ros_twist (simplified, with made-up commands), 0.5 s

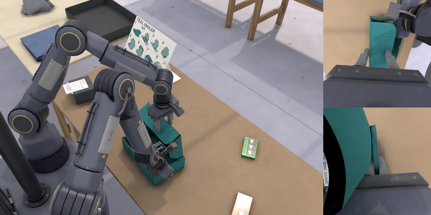R 445 -117 37, 47 1 -88, 1 -100 0, 9. L 477 -29 218, 3 0 -100, -100 -1 -3, 46. Base. Camera 30 -659 1098, 40 58 -71, 82 -57 0

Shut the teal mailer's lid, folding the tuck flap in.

right_twist: {linear: {x: -0.003, y: 0.000, z: 0.004}, angular: {x: 0.00, y: 0.00, z: 0.00}}
right_gripper: {position: 0.030}
left_twist: {linear: {x: 0.001, y: 0.000, z: 0.000}, angular: {x: 0.00, y: 0.00, z: 0.00}}
left_gripper: {position: 0.046}
cmd_vel: {linear: {x: 0.000, y: 0.000}, angular: {z: 0.000}}
